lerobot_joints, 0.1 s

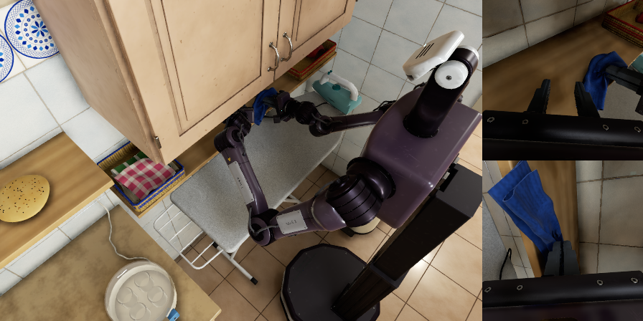R joints 22 28 -56 107 48 -52 -71, 611 -116 1166, 93 -7 -36, 36 -2 93, 3. L joints 32 20 -19 97 -57 -33 -131, 631 29 1221, 60 -62 -50, -72 -70 0, 35. Torso joints 944. Base. Camera -3 674 2140, 41 -42 -81, -73 -68 -2
{"right_j1.pos": 22.2, "right_j2.pos": 27.8, "right_j3.pos": -55.8, "right_j4.pos": 106.8, "right_j5.pos": 47.7, "right_j6.pos": -51.9, "right_j7.pos": -71.3, "right_grip.pos": 2, "left_j1.pos": 31.5, "left_j2.pos": 20.1, "left_j3.pos": -19.4, "left_j4.pos": 96.6, "left_j5.pos": -56.8, "left_j6.pos": -32.6, "left_j7.pos": -131.5, "left_grip.pos": 32, "t1.pos": 943.8, "forward.pos": 0.0, "left.pos": 0.0, "turn_left.pos": 0.0}

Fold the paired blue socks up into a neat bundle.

{"right_j1.pos": 22.5, "right_j2.pos": 26.5, "right_j3.pos": -51.5, "right_j4.pos": 107.4, "right_j5.pos": 40.9, "right_j6.pos": -58.8, "right_j7.pos": -69.6, "right_grip.pos": 0, "left_j1.pos": 31.5, "left_j2.pos": 20.1, "left_j3.pos": -19.4, "left_j4.pos": 96.7, "left_j5.pos": -56.8, "left_j6.pos": -32.6, "left_j7.pos": -131.5, "left_grip.pos": 32, "t1.pos": 943.8, "forward.pos": 0.0, "left.pos": -0.1, "turn_left.pos": 0.0}
